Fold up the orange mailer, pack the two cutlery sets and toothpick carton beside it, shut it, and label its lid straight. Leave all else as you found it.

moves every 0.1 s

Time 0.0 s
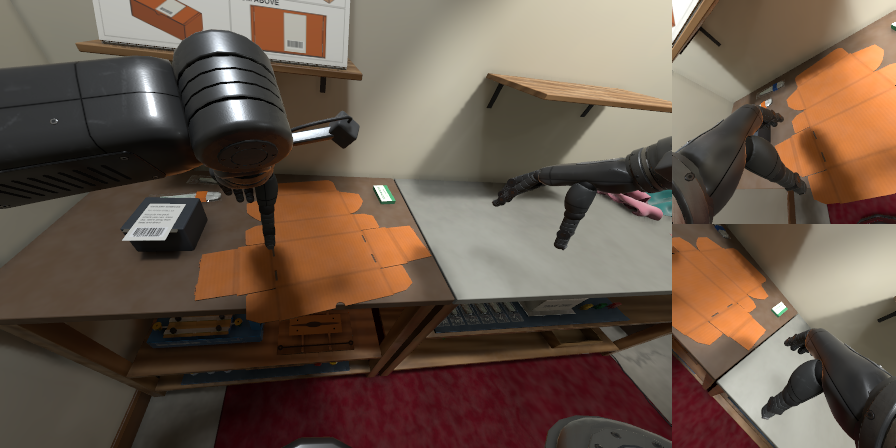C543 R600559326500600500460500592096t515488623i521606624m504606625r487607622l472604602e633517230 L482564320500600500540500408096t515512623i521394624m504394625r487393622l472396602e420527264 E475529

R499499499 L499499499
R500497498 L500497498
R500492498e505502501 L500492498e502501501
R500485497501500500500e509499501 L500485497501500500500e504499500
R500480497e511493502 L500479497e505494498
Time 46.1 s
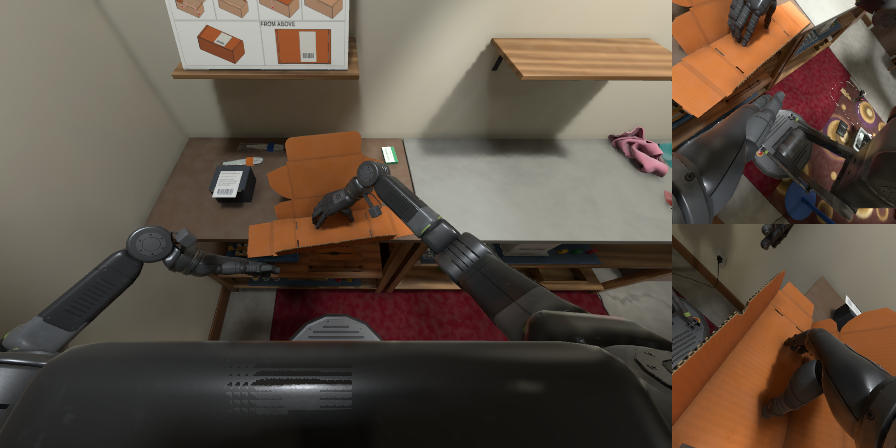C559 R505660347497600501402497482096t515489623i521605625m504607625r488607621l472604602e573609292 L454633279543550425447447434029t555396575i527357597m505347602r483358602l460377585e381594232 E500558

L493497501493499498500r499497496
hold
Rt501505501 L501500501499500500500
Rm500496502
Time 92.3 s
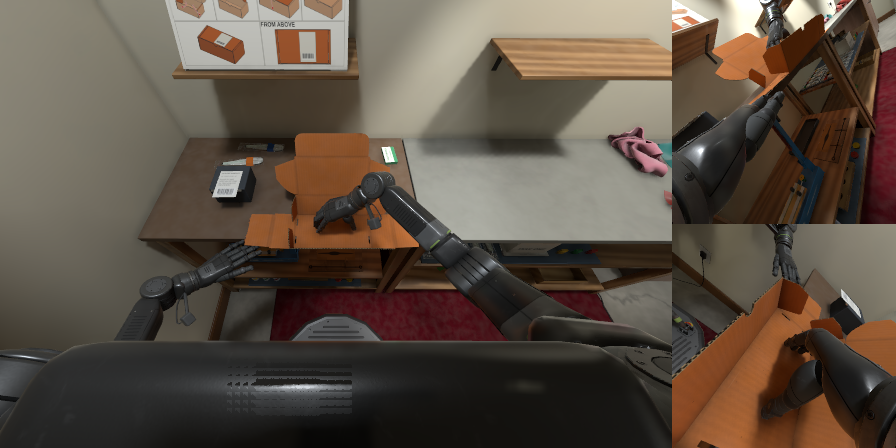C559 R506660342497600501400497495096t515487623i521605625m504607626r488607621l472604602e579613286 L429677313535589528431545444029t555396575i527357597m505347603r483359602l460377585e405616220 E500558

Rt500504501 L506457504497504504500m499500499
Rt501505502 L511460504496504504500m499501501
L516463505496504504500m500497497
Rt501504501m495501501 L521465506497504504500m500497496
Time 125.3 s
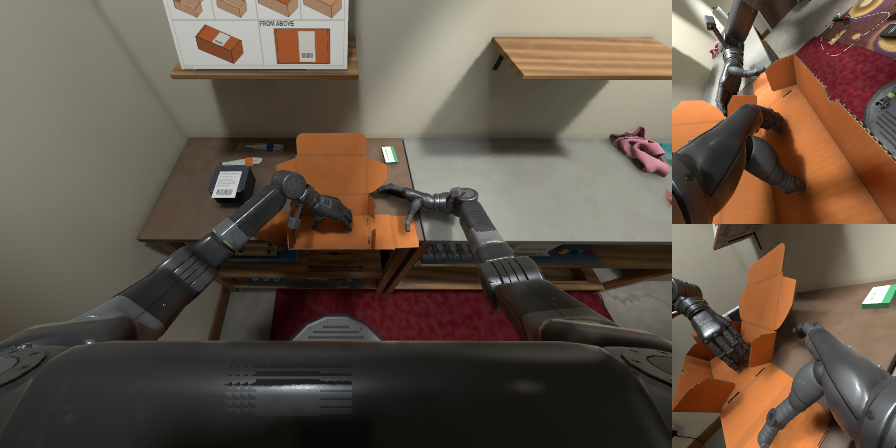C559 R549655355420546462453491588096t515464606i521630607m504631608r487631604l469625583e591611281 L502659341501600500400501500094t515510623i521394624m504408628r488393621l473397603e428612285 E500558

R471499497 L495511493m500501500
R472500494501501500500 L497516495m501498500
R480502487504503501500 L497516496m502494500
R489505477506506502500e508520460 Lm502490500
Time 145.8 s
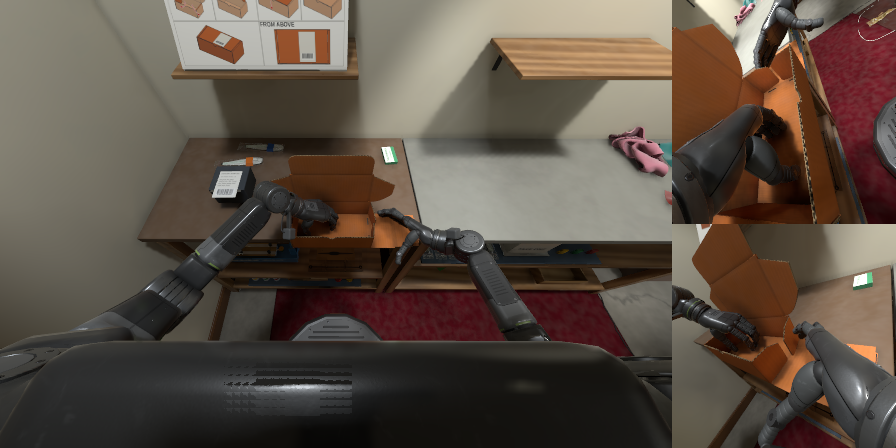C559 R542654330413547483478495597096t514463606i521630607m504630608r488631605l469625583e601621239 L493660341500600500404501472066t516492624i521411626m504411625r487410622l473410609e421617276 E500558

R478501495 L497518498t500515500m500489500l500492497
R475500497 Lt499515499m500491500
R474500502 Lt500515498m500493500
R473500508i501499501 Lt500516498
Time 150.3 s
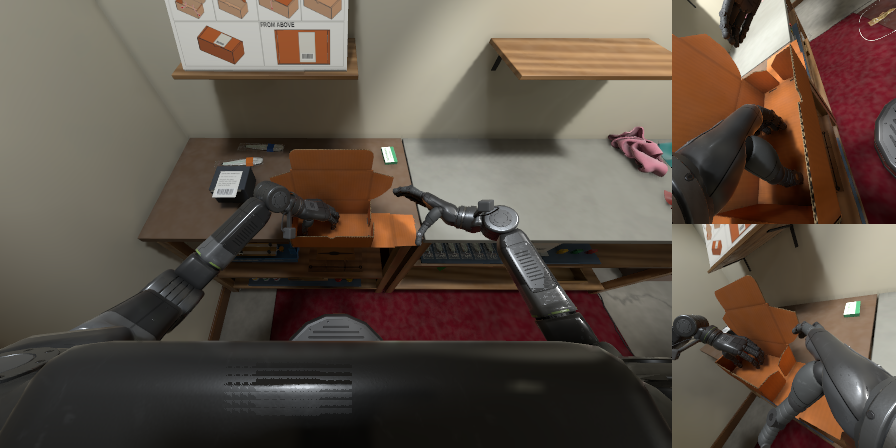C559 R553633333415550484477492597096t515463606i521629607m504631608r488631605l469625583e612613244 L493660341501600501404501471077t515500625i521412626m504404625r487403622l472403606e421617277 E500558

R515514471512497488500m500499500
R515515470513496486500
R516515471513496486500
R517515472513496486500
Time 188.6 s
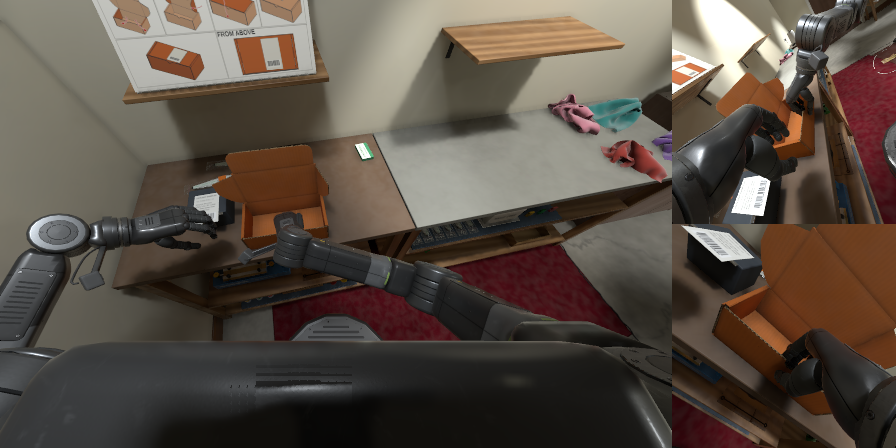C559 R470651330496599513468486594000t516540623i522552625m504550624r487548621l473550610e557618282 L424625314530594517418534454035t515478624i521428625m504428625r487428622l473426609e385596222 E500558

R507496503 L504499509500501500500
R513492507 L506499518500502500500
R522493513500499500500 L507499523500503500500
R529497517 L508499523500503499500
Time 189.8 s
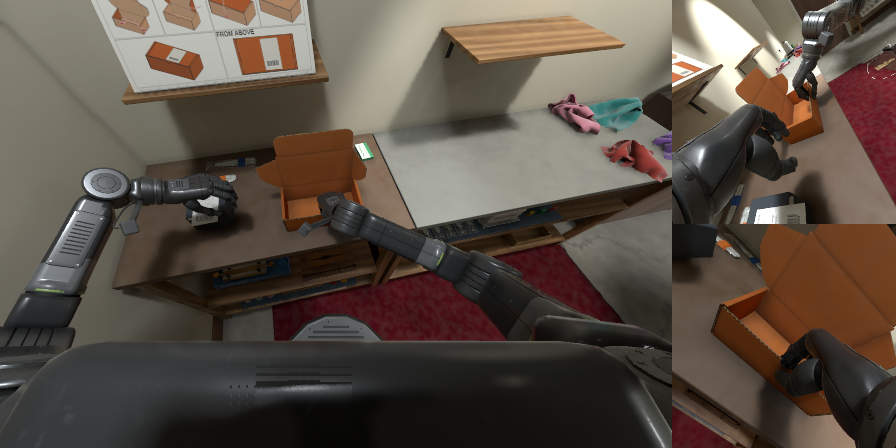C559 R499650346495599514465485592000t516540622i520552625m504550624r487548621l473550610e582613284 L431625339535593514415537464035t515478624i521428625m504428625r487428622l473426609e386600250 E500558

L505499512
R504506500 L502499505500501500500
hold
hold
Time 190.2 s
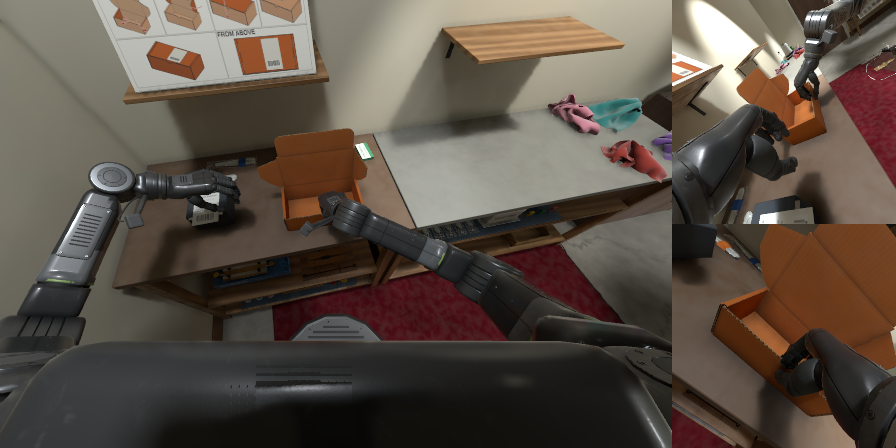C559 R499650347495599514465485592000t516540622i520552625m504550624r487548621l473550610e583613284 L432625341535593514414538465035t515478624i521428625m504428625r487428622l473426609e388601254 E500558

hold
R501500501500500500500 L501499500
hold
R501500500
Rt501527487r501498499
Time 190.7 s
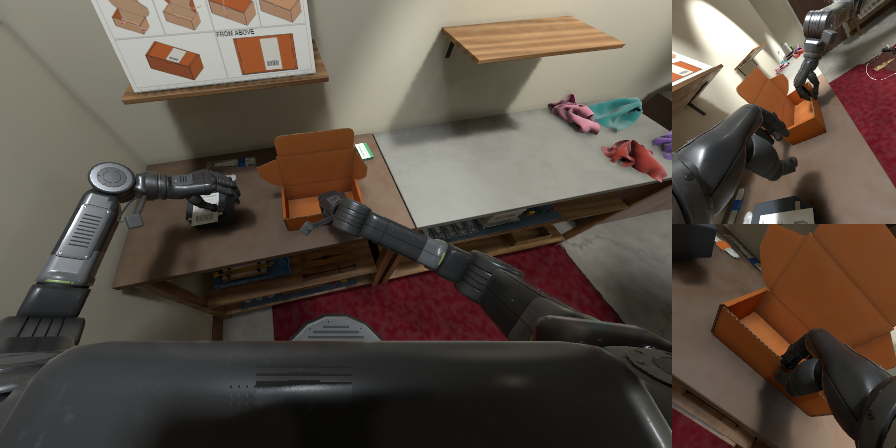C559 R499650347495599514464485592000t516540622i520552625m504550624r487548621l473550610e583613284 L432625341535593514414538465035t515478624i521428625m504428625r487428622l473426609e388600254 E500558

hold
R501499500
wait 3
Rt500522490i499482491m500494496r500499499
Rt500509497i500493497m500498499r500499500
Rt500499500i499500500m500501500r500501500
Rt500499500i499501500r500501500l500502500
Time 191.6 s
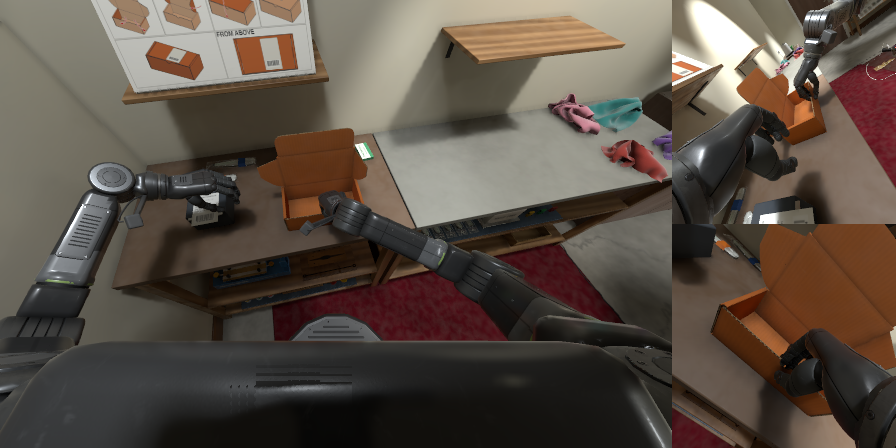C559 R500649347495599514465485592000t516538623i520554626m504552624r488549621l473550610e583613284 L432625341535593514414538465035t515478624i521428625m504428625r487428622l473426609e388600254 E500558

Rt500499500i499502500m500502500r500502500l500503500
Rt500498500i500502500m500502500r500503500l500503500
Rt500495500i500505500m500506500r500506500l500506500
Rt499494501i501505500m500507501r500510500l499509500
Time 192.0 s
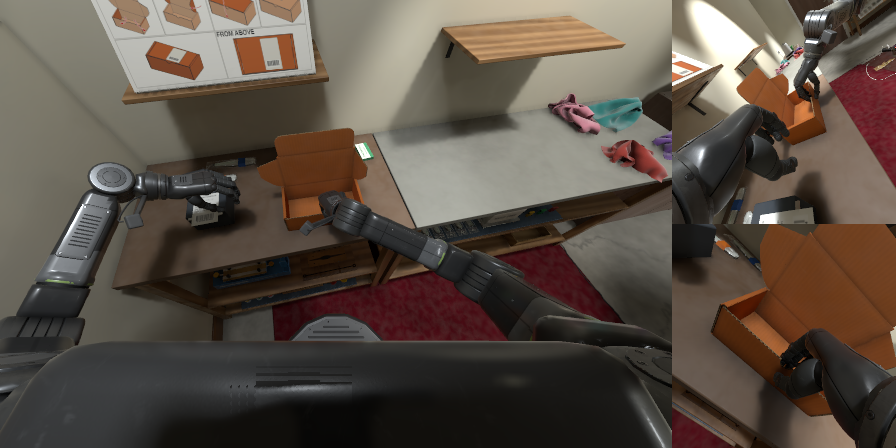C559 R499650347495599514465485592008t516534623i520558625m504556624r488554621l473555609e583613284 L432625341535593514414538465035t515478624i521428625m504428625r487428622l473426609e388600254 E500558

Rt499497501m500506501l500509500
Rr500505500l500506500
Rt500499500i500503500m500504500r500504500l500505500
hold
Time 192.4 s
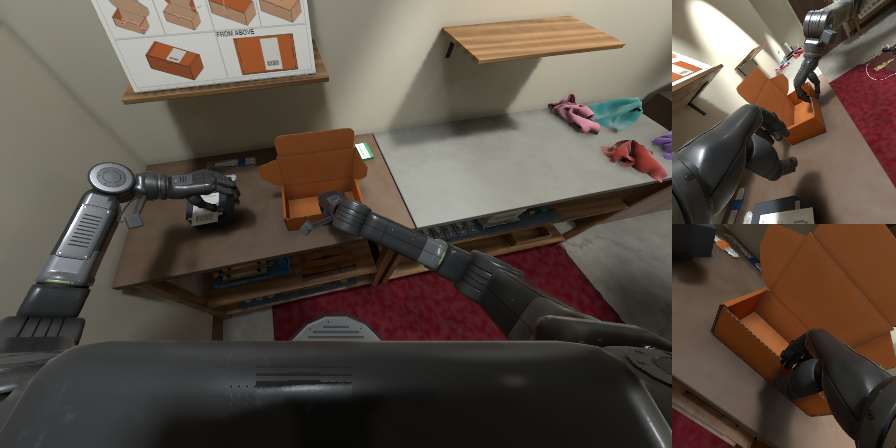C559 R499650347495599514465485592015t515532624i521562625m504562625r488562621l473564609e583613284 L432625341535593514414538465035t515478624i521428625m504428625r487428622l473426609e388600254 E500558

Rt500498500
Rt500495500i500505500m500505500r500505501l500505500
hold
hold
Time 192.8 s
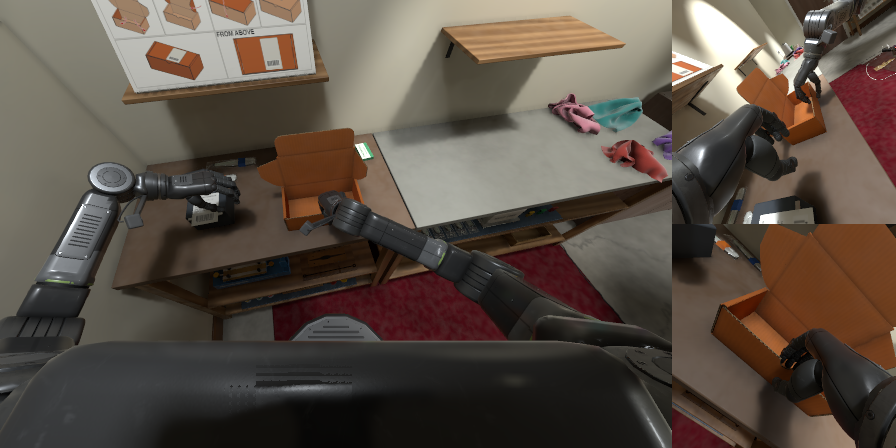C559 R499650347495599514465485592025t515527624i521567625m504567625r488567622l473569609e583613284 L432625341535593514414538465035t515478624i521428625m504428625r487428622l473426609e388600254 E500558

R500498499t500498500i500502500m500502500r500502500l500502500 L501499500
R498486498499501500500t500498500r500502500 L503501504501501499500
R496473498t500497501i500502500m500502501r500503500l500502500 L505503509501502497500
R494469500499499499500i500503500m500502501l500503500 L505504511501503496500
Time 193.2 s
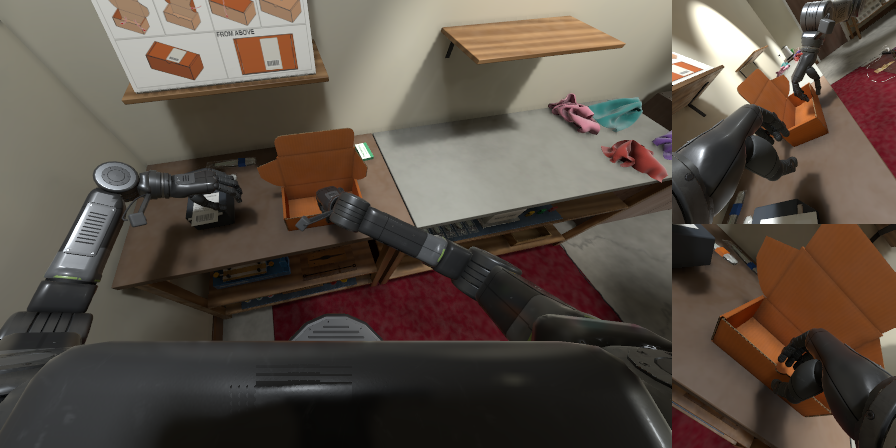C559 R498643346495599513465486593030t515524624i521569625m504569625r488570622l473571609e582612286 L433626344538592514415540467035t515478624i521428625m504428625r487428622l473426609e389602256 E500558

R494474503499495499500t500498500m500502500r500502500 L506504512501504496500
R495483505499490499500t500496500i500504500m500504500r500504500l500504500 L506503512502504496500
R497491505498485499500t500499500i500501500m500501500r500501500l500501500 L506503512502504496500
R498497505498482498500t500495500i500505500m500505500r500505500l500505500 L505503511502503496500
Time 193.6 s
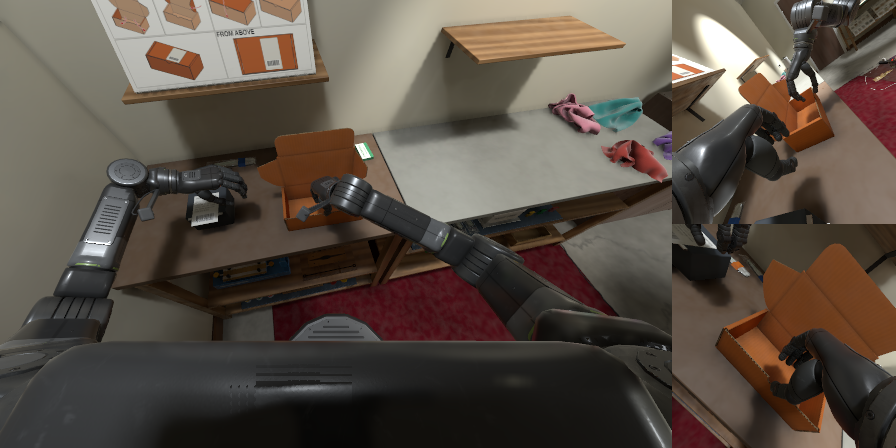C559 R496637348495599510451489586035t515522625i521572625m504572626r488573622l473575610e582608291 L436628349544589514416546473035t515478624i521428625m504428625r487428622l473426609e394604262 E500558

R498498506498481498500t500499500i500501500m500501500r500501500l500501500 L505503512502503496500
R497498506498481498500t500494500i500506500m500506500r500506500l500506500 L504502513501503497500
R497498506498481498500t500498500i500501500m500501500r500501499l500501500 L503502513
R497499507498481498500t500494500i500506500m500506500r500506499l500506500 L501501514500501499500
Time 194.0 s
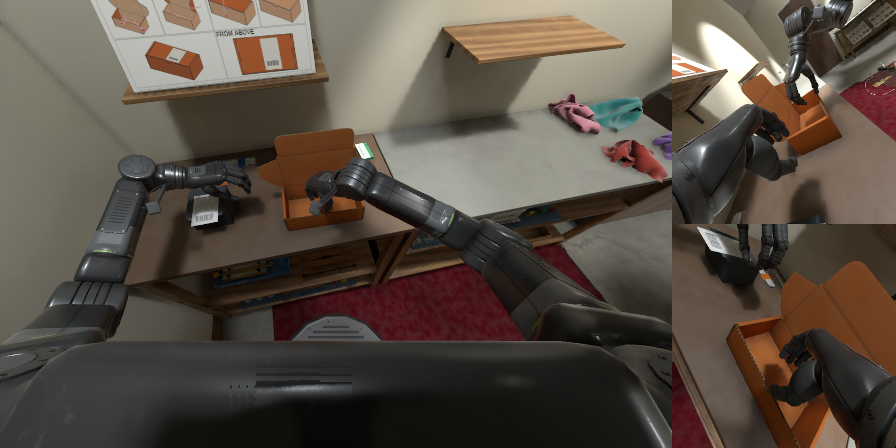C559 R494637350497600506429493570044t515517625i521577626m504577626r488577621l473579610e583602296 L437629354548587513417550476035t515478624i521428625m504428625r487428622l473426609e398604269 E500558

R497499507498481498500t500499500i500501500m500501500r500501500l500501500e500482515 L499500514
R496499506498482498500t500494500i500506500m500506500r500506500l500505499 L499498515501500500500
R497499506498482498500t500499500i500501500m500501500r500501500l500501499 L499498515
R497500504498481499500t500494500i500506500m500506500r500506500l500506500 L498498515
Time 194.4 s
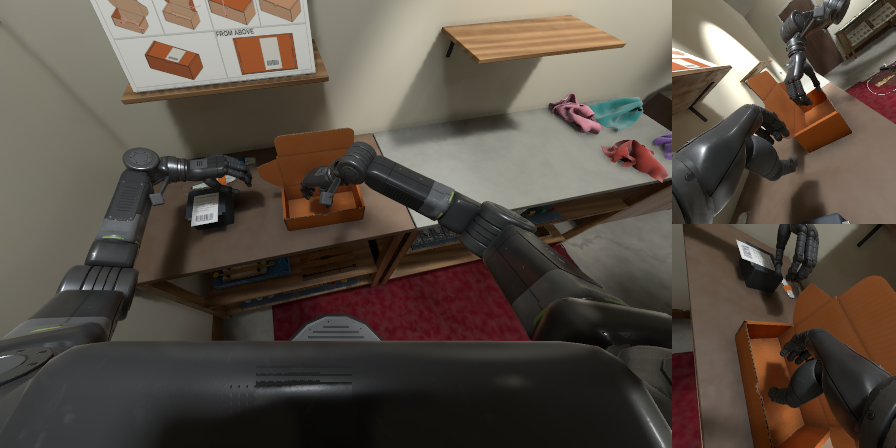C559 R493637353499600502413498549053t515513625i521581626m504581626r488582621l472584609e582595301 L436629360548586514417550477035t515478624i521428625m504428625r487428622l473426609e400603275 E500558

R498501505498481499500t500498500i500501500m500501500r500501500l500501500 L497499515
R497509506499483499500t501493500i500506500m500506500r500506500l500505500 L498499515
R496519506499485499500t501498500i500501500m500502500r500501500l500501500 L498499515
R496533504499487499500t500494500i500506500m500506500r500506500l500505499 L498499515
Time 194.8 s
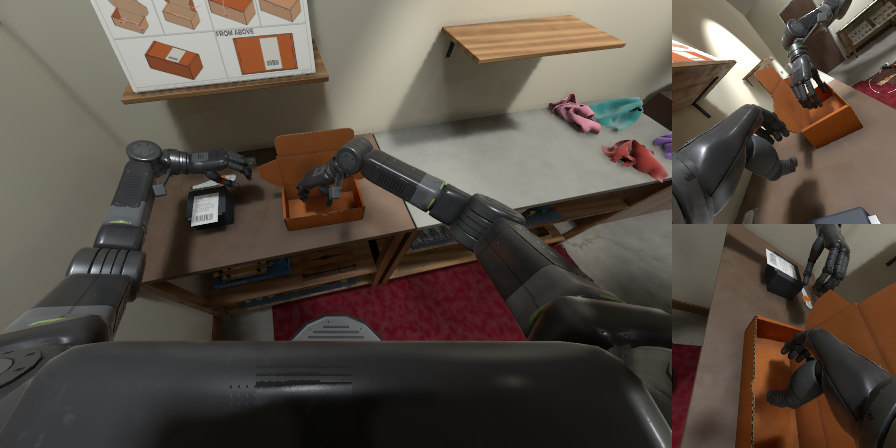C559 R491643356500600500404500527063t515508625i521586626m504586626r488586622l473588610e577593304 L435630367548586514417550477035t515478624i521428625m504428625r487428622l473426609e404600282 E500558

R496544503500489500500 L498499515
R498543501500492500500 L498498515
R499533500501495500500 L498498515
R500524500 L498498516
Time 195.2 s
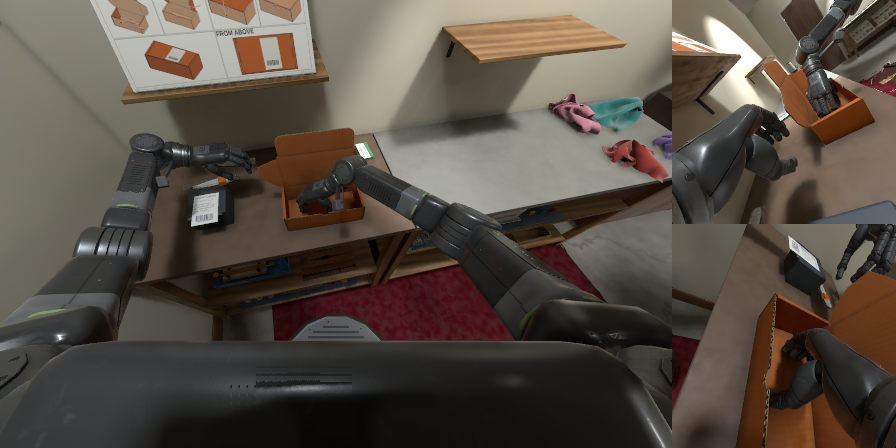C559 R490659356500600500401500516071t515504625i521590626m504590625r488591622l472592608e569597302 L433630374548586514417550476035t515478624i521428625m504428625r487428622l473426609e407595290 E500558

R501519499 L500499515
R504515498 L512499509
R504515498499500499500 L525501504
Rt500502500m500504501 L530502498
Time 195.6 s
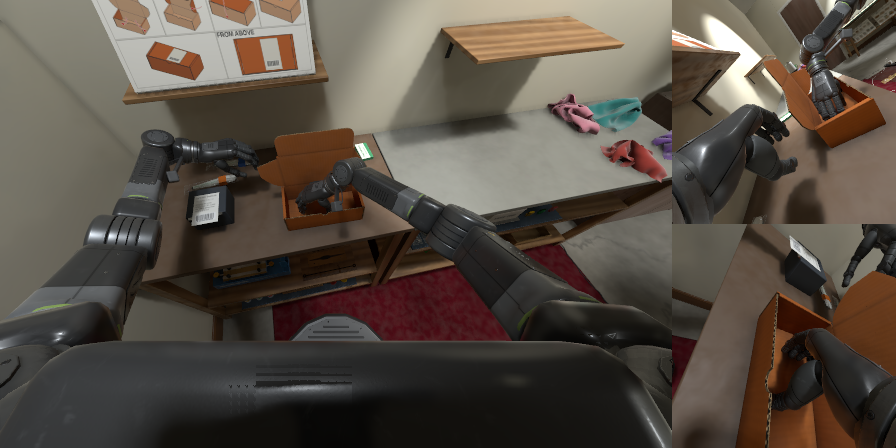C559 R489659358499600500401499516071t515502624i521589626m504587625r488591622l472592608e567598303 L440630378548587514417550477035t515478624i521428625m504428625r487428622l473426609e411593296 E500558

L526501493
R505515498t500503500m500505500 L518500485
Ri500502499 L511500477e486518472
Rm500506501 L508500474500498499500
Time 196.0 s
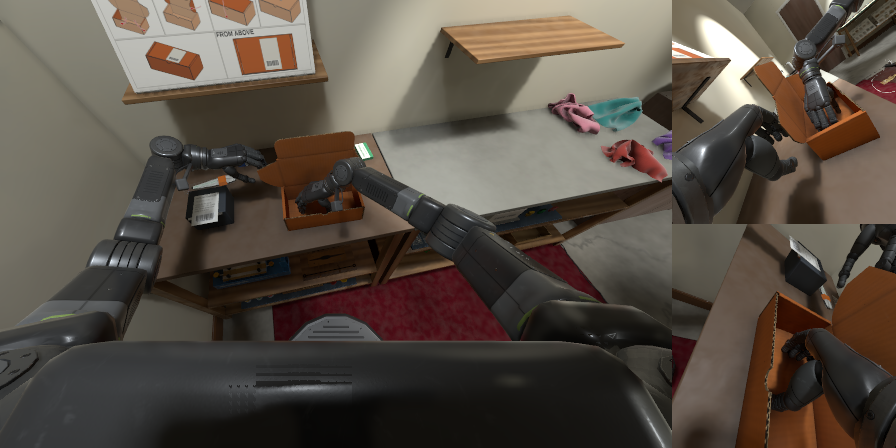C559 R489659358499600500401499516072t515502624i521589625m504588624r488591622l472592608e567598303 L446630370548587514417550476035t515478624i521428625m504428625r487428622l473426609e409601287 E500558

Rt500504501i499502500 L509501473500495498500
Rm500506502 L511501475501491496500
L513500478502489495500
Rt499505501m500507502 L515501483503486493500
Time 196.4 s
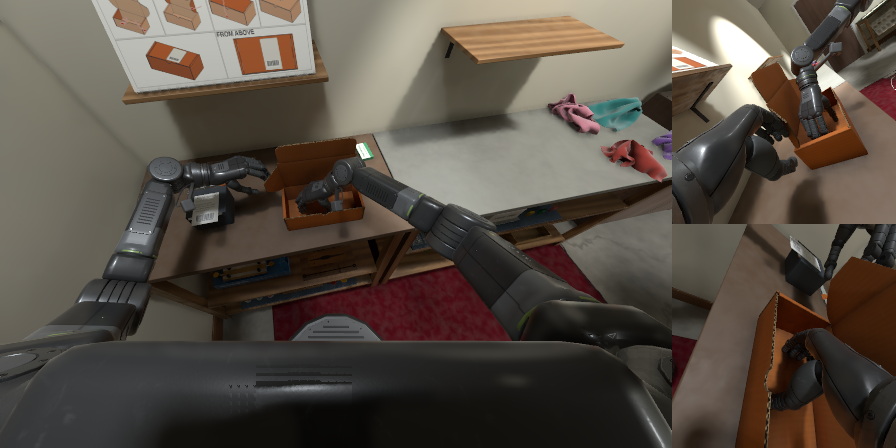C559 R489659358499600500401499516072t515502624i521590625m504589625r488591622l472592608e567598303 L450630361550584523423555466034t515478624i521430625m504428625r487428622l473426609e404609271 E500558

Ri499502500 L516502487504484492500i501498501
L517503492505483491500
Rt499505500i500501500m499508502 L519503496506483491500
L520503500506484492500i501498500
